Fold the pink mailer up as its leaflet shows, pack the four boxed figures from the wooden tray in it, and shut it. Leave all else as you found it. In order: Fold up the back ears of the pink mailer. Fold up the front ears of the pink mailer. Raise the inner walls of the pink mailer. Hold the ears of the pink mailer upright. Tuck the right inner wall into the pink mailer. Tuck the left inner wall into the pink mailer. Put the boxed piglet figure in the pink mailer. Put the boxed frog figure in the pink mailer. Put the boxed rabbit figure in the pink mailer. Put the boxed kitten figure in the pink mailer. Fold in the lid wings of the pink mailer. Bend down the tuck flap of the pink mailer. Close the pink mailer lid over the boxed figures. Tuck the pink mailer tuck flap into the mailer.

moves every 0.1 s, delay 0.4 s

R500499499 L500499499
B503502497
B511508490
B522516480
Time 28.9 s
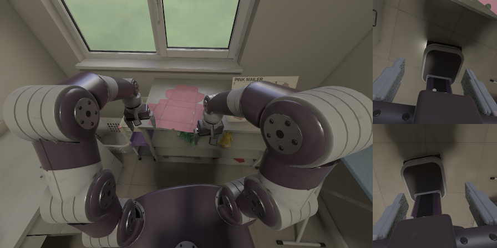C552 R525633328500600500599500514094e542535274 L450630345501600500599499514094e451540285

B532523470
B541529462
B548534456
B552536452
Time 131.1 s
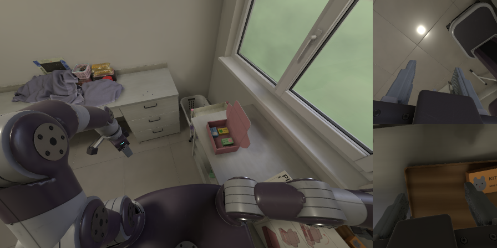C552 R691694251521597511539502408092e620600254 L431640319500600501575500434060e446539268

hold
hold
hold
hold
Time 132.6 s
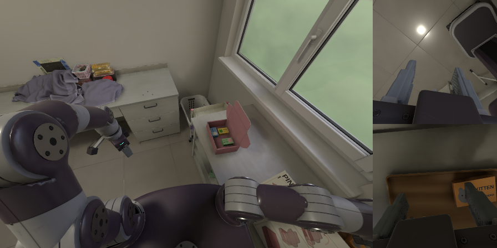C552 R693697248524596511540501408092e621604252 L432640319500600500575500434060e446539268

R498498502 B483498500
hold
hold
hold
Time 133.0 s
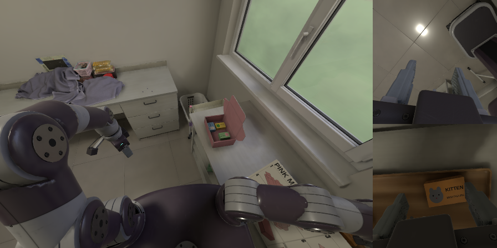C552 R693697249524596511540501408092e620604255 L431639319500600501575501434060e445539271

hold
hold
hold
hold
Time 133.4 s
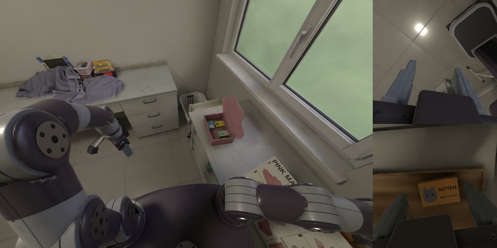C552 R693696248524596511541500409092e621604250 L432640319500600500575500434060e446539267

hold
R499512500499500500500
R499524498
R498527498499500500500
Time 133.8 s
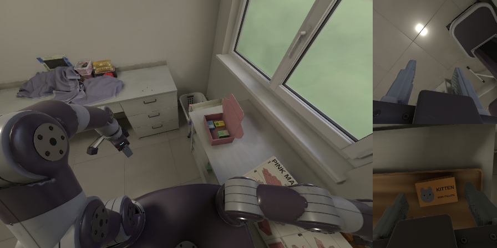C552 R693697248524596512540501409092e621604252 L432640319500600501575501434060e446539268

R499520499
R499511501
R499504501500500500479
hold
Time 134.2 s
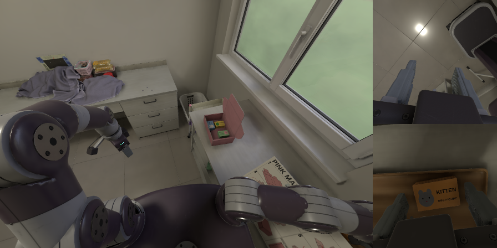C552 R693703248523597511540500409092e621609252 L432640319500600501575501434060e446539268

hold
hold
R499496500
R499479500
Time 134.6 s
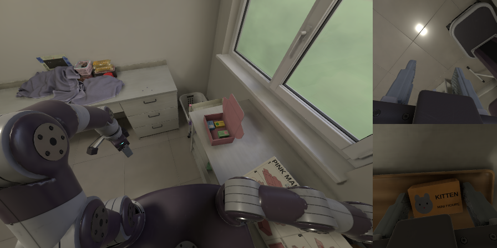C552 R693708248523597510540500409074e621614252 L432640319500600501575501434060e446539268

R497460502
R491444511
R483438521500501501500
R474438533499502501500
R467442541499502501500
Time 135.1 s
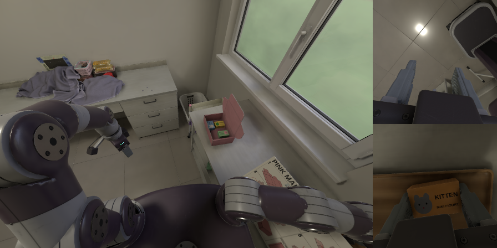C552 R693703248524597510540500409073e621606252 L431640319500600501575501434060e445539268

R463449545500502502500
R463457545
R462462546
R460465547
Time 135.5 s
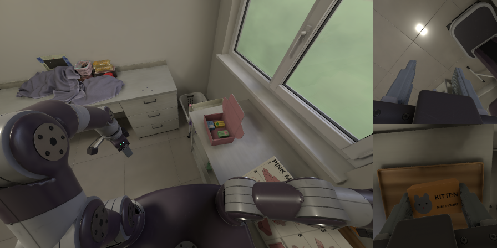C552 R687682255524597509539499408073e616586257 L431640319500600501575501434060e446539268

R457467549500500502500
R455468551
R453470553
R452473553
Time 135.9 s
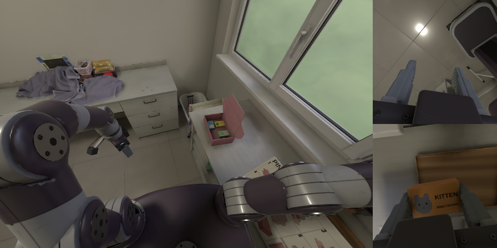C552 R671661276524597509537499407073e600560270 L432640319500600501575501434060e446539268

R450476553
R448479552
R447482551500501502500
R446486549
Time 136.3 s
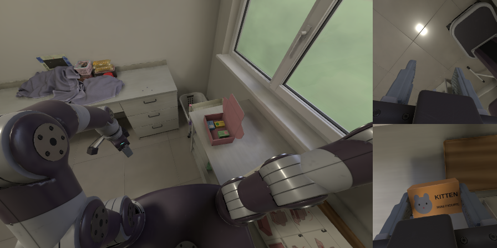C552 R656650295523597508537499407073e588551276 L432640319500600501575501434060e446539268

R446491545
R444496543501500501500
R441501539501501500500
R438506535501502500500
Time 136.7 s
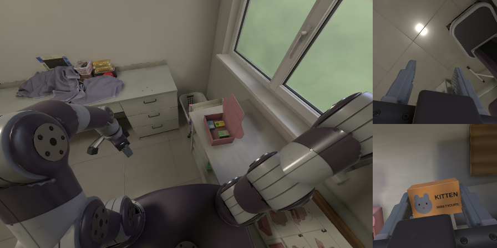C552 R633640319522597507536499407073e570543284 L432640319500600500575501434060e446539268

R436509533501503500500
R436513533501503501500
R439516534501502501500
R443520536501502501500
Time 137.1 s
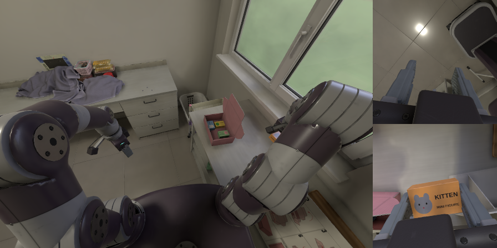C552 R609640337523597507535499406073e560542288 L432640319500600500575501434060e446539268

R446528537501502502500
R449536538500502502500
R455542539500502502500
R462545539501502502500
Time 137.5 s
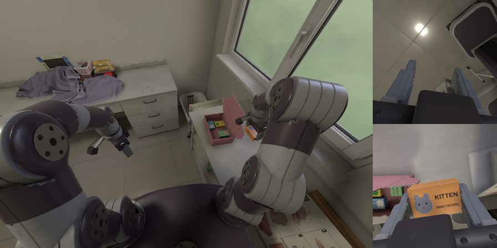C552 R587644349524597507531499405073e555544294 L432640319500600501575501434060e447539268

R470549539501505500500
R475551538502507499500
R483547533502507498500
R489538525502505498500
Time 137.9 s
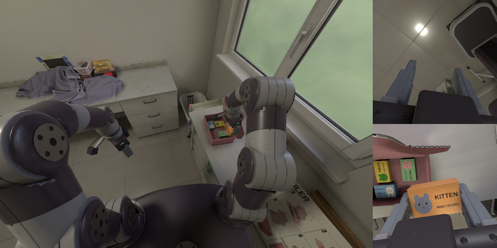C552 R564661367523597505528498404073e547558316 L432640319500600501575501434060e447539267

R494522514502503499500
R498507505
hold
hold
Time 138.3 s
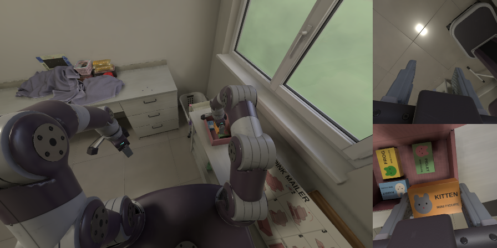C552 R555681381525597503519498402073e542577331 L432640319500600501575500434060e447539267

hold
hold
hold
R501499498
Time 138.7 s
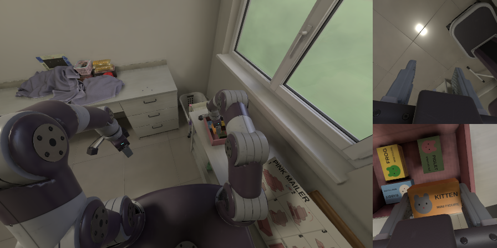C552 R554685384526597504517500402073e541579332 L432640319500600501575500434060e447539267

hold
R500499499
hold
hold
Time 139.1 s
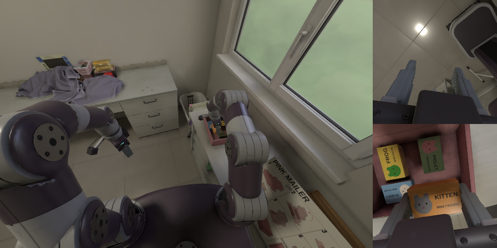C552 R554685384526597504517500402073e541579332 L432640319500600500575500434060e447539267

R501514498
R502530497500501500500
R502540497
R500539499
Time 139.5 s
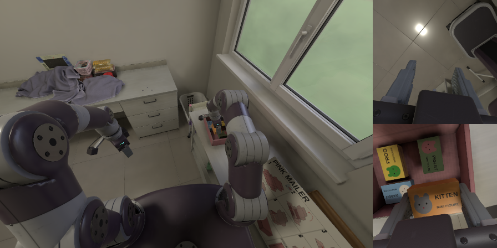C552 R554685384526597504517500402073e541579332 L432640319500600500575500434060e447539267

R500534499
R500526499
R500516499
R500508499
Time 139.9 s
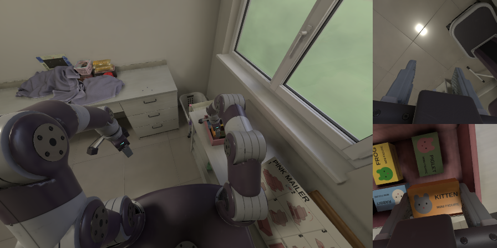C552 R555696383526597504516499401073e542587335 L432640319500600500575500434060e447539267

hold
hold
hold
R500500499500500500508
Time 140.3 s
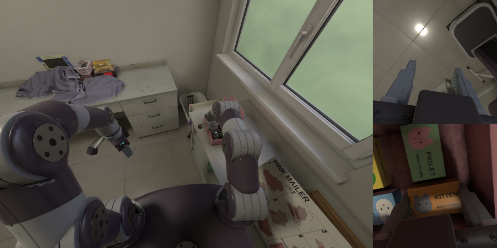C552 R555708383526597504517499401073e542597338 L432640319500600500575500434060e447539267

hold
hold
hold
R500497499
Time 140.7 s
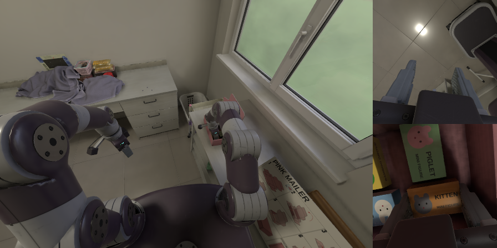C552 R555708383526597504517500401073e542597338 L432640319500600500575500434060e447539267

R500486499
R499473499
R498455499500499501500
R497444498499496501497
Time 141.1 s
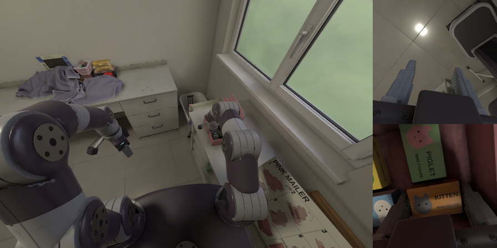C552 R555708383526597504517500401081e542597338 L432640319500600500575500434060e447539267

R495444495498483501500
R491451491497469502493
R488458486496462503500
R485461482495460504490
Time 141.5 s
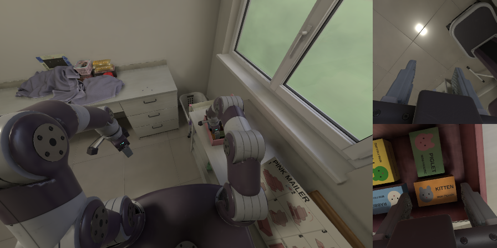C552 R554692383525597505519500402080e542583333 L432640319500600500575500434060e447539267

R482464476495460504500
R479469471495461503487
R475474466496460503500
R473480462496461504490
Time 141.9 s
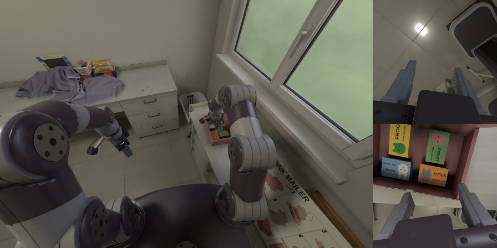C552 R550675379519598511558498418063e542570326 L432640319500600500575500434060e447539267

R474487464496466503500
R479494471496474502500
R488498483497485502500
hold
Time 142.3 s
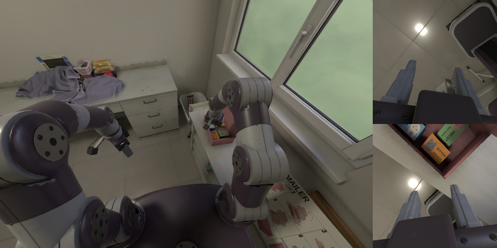C552 R540662365506599513595499469040e540553311 L432640319500600500575500434060e447539267

hold
hold
B500501498
R500499498 B502504494
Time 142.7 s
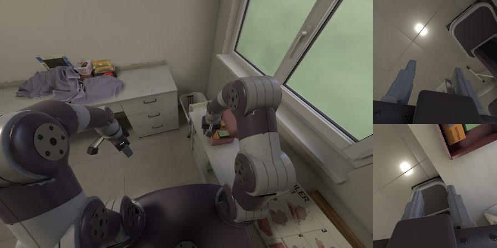C552 R534661358501599511600500493040e539550306 L432640319500600500575500434060e447539268

B505509487
B507514480
B509518472
R498499500 B512523465
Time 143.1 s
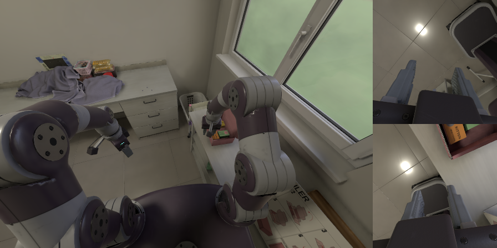C552 R534661358500599510600500493040e539550306 L432640319500600500575501434060e446539268

B515527458
B517531452
B519534447
B521538441
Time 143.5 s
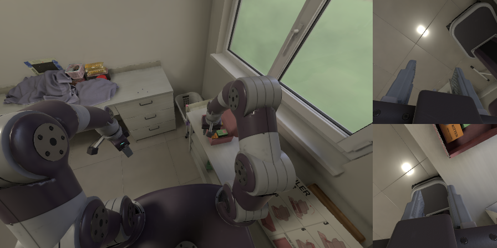C552 R534661358500599510600500493040e540550306 L432640319500600500575500434060e447539267

B523542436
B525545431
B526547427
B528549423
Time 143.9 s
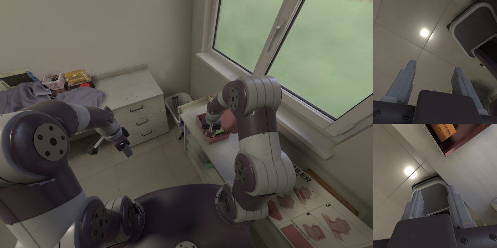C552 R534660358500599510600500493040e540550307 L432640319500600500575501434060e448539266

B530552419
B531553417
B532554414
B533555412
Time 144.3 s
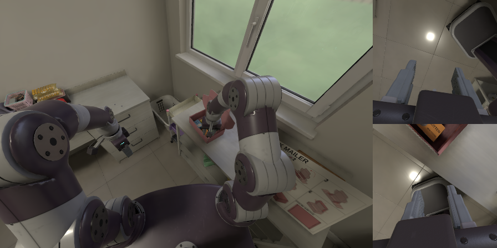C552 R534660358500599510600500493040e540550307 L432640319500600500575500434060e449539266

B533556412
B533556413
B533556412
B532555413
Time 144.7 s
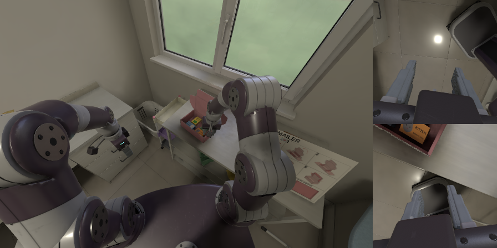C552 R534660358500599510600500493040e541550307 L432640319500600500575500434060e449539265

B532554415
B531552418
B529551420
B528549423
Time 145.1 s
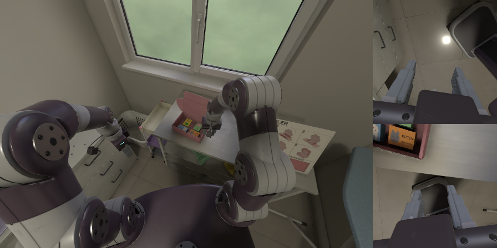C552 R534660358500599510600500493040e540550306 L432640319500600500575500434060e447539268

B526546428
B525543432
B523541437
B521538442
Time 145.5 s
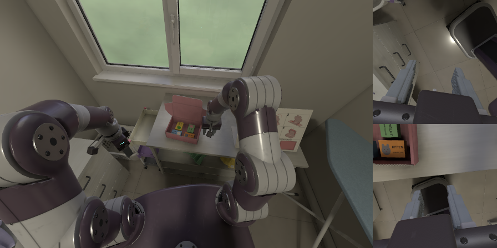C552 R534661358500599510600500493040e541550306 L432640319500600500575500434060e449539265

B518534448
B516530454
B514525461
B511521467
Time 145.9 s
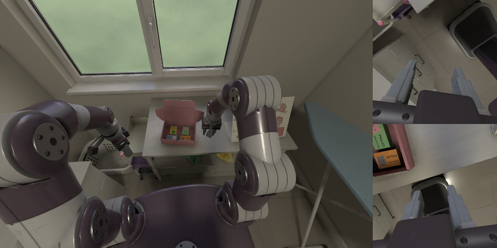C552 R534661358500599510600500493040e540550306 L432640319500600500575500434060e448539266

B508517474
B506513481
B504507489
hold
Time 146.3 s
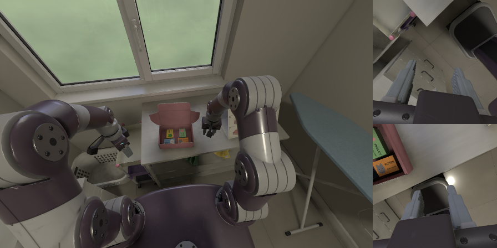C552 R534660357501599510600500493040e540550306 L432640319500600500575500434060e447539267

hold
hold
hold
hold
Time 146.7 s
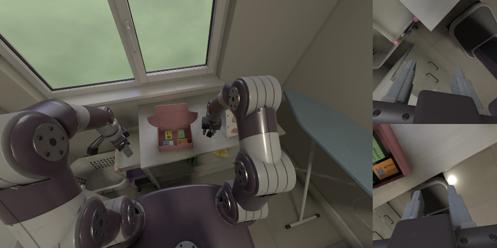C552 R534660357501599510600500493040e540550306 L432640319500600500575500434060e447539267

R498499500500498500497 L501501503501501500492
R493496506502487499500 L508505521503503499500
R486492513505474499497 L515511543505506498482e497507534
R480491521507464499500 L519516559508509498500e497513545
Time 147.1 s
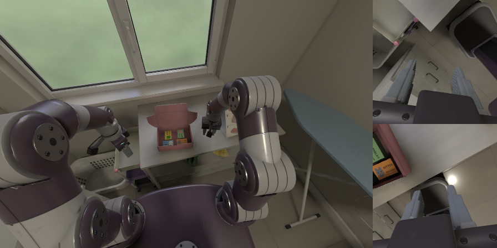C552 R534661358500599510600500493040e539550306 L432640319500600500575500434060e447539268

R478492528508457498496 L520519569510511497493e498519548
R480494531508455498500 L517518569510511497500e499523545
R482495533508454498500 L514516566511511497495e498525543
R484496535509454498500 L510515562512512497500e497524539
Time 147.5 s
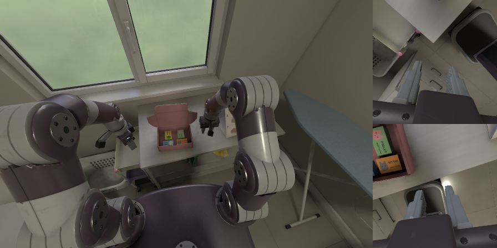C552 R530659362499599514598499518033e538550307 L436643331501600505571503429042e446541275

R487497537509453498500 L505513559511513497500
R490499540508453496500 L500511557509519500500
R493501542506455494500 L496510553507525503500
R495503538505463493500 L495508543504527506500
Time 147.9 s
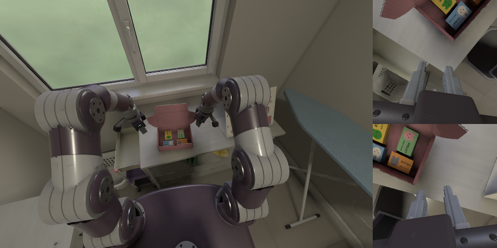C552 R521657377489597522561489578029e536554312 L443651362508598519557511418030e445552298

R497504531504471493500 L495505531502525507500
R499502517502483495500 L497501516502516505500
hold
R501499498501500500500
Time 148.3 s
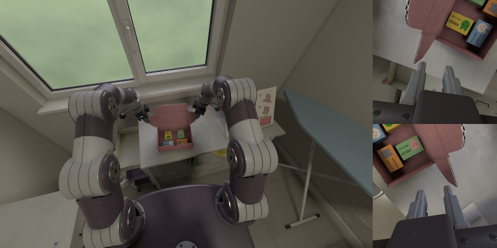C552 R517658393482596520503480598029e536563323 L442656383512596524528520406030e443565311

hold
L500500499500500500500
R500500501
R499499504
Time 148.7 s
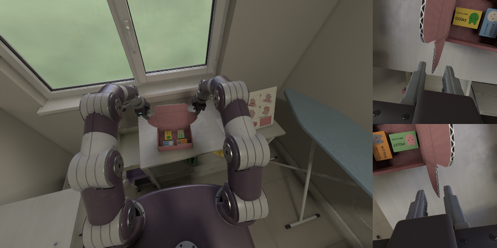C552 R517659397484597519487479597029e536567326 L441656388511597523513522403030e443568314

R498500506499500500500 L500500500
R497509506 L500510502
R497520504500500500488 L501520505499500500488
R497521503500502501500 L501521505499499500500
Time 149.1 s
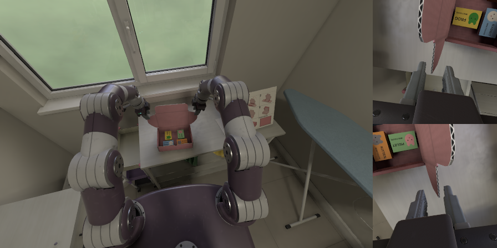C552 R517659398484597520487478597029e536567326 L441657388511597523513522403030e443568314

R498514500500507502495 L502514502500494498482
R498506492499521506500 L504506493500479493500
R498500484497536511496 L506501485500463489483
R495498480495546515500 L510498481500454485500
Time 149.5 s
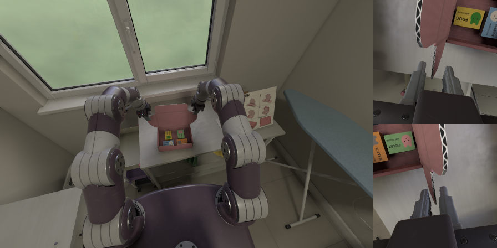C552 R516664401484597519487479597017e535572329 L441662390511597522513521403030e443572317

R492499480495550516497 L513498483500450483500
R488500483495553514500 L516499487499447485500
R486500486495553510506 L517499491498448489500
R490499491496533506500 L512499495498467494500
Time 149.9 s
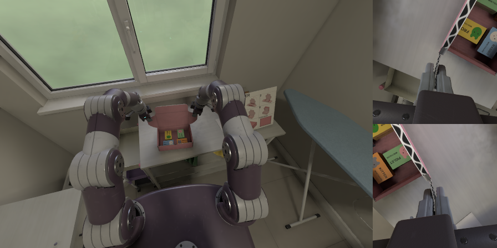C552 R515667396479595523535485592007e535570327 L444665386514595528558515420007e443569314

hold
R499499499
hold
R500499499500500500500 L500499499500500500500
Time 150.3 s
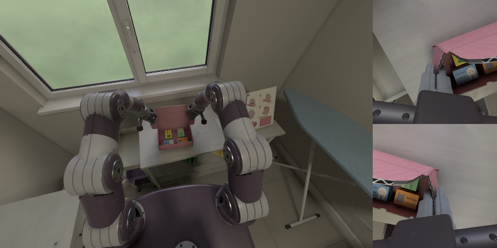C552 R510667391483594531586499551007e531565323 L449665382508594534596501472006e448565311

R500499498500502501500 L501499498501498500500
R498499496502512503500 L507499498503486497500
R495499495503523506500 L514499497504474494500
R491500495501530508500 L516498498504467492500
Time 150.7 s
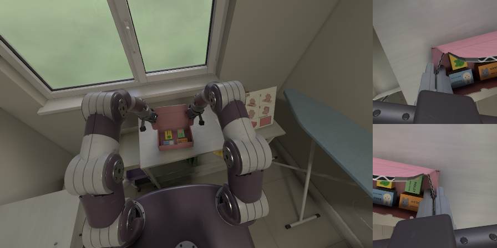C552 R510667391483594530587499550007e531565322 L449665382508594534596501474006e448565311

R488500496499534510500 L516498501503466490500
R486500498498534513500 L514499503502466487500
R487499500499532514500 L513499504502469486500
R490499500499523511500 L510499503502477489500
